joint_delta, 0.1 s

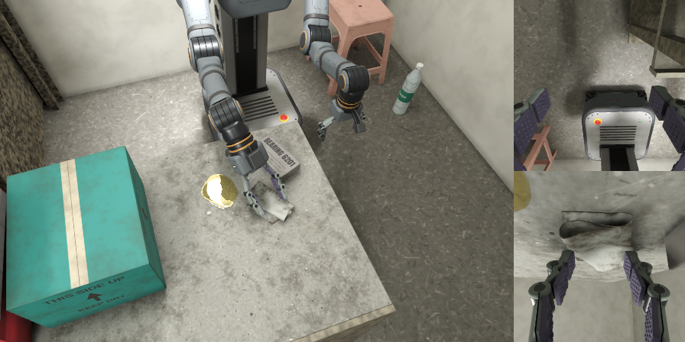R joints 67 5 43 20 -70 -24, 817 -216 800, 65 24 -72, -34 94 0, 58. L joints 45 -16 70 -13 -115 6, 596 97 669, 0 0 -100, 0 -100 0, 106. Torso joints 447. Camera 1212 -388 1590, -52 18 -84, 32 95 1

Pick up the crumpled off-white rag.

R509501477503512493511 L501500499500500500500
